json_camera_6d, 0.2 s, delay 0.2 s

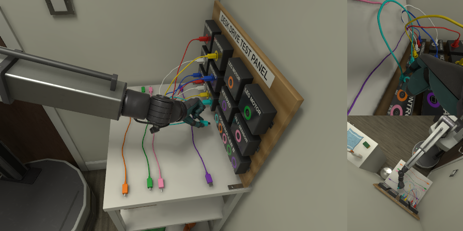R 100 24 747, 71 54 45, 5 -69 73, 0, tips 15 36 121, 16 63 122, 7 33 70, -8 28 64, -17 31 56. Base. Camera 644, 2 -69 -72
{"arm": {"position": [0.100, 0.024, 0.747], "rotation": [-0.700, 0.491, 0.518, 0.055, -0.686, 0.725], "gripper": 0.000, "thumb": [0.015, 0.036, 0.121], "index": [0.016, 0.063, 0.122], "middle": [0.007, 0.033, 0.070], "ring": [-0.008, 0.028, 0.064], "little": [-0.017, 0.031, 0.056]}, "base": [0.000, 0.000, 0.000]}

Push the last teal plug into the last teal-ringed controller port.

{"arm": {"position": [0.117, 0.015, 0.758], "rotation": [-0.654, 0.601, 0.460, -0.199, -0.723, 0.662], "gripper": 0.000, "thumb": [0.016, 0.047, 0.117], "index": [0.017, 0.053, 0.120], "middle": [0.007, 0.032, 0.071], "ring": [-0.008, 0.028, 0.063], "little": [-0.016, 0.031, 0.058]}, "base": [0.000, 0.000, 0.000]}
